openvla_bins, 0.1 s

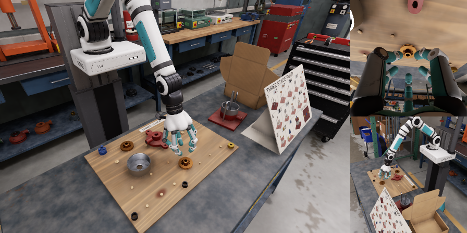R 31 117 726, 20 90 38, 98 -16 -15, 53, tips 0 -34 146, 32 -10 146, 20 27 146, -20 28 147, -33 -11 146. Base. Camera 609, 1 -81 -59

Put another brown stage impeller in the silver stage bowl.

129 129 128 130 129 130 82 128 129 128 126 128 128 127 127 128 129 127 128 129 128 128 128 128 128
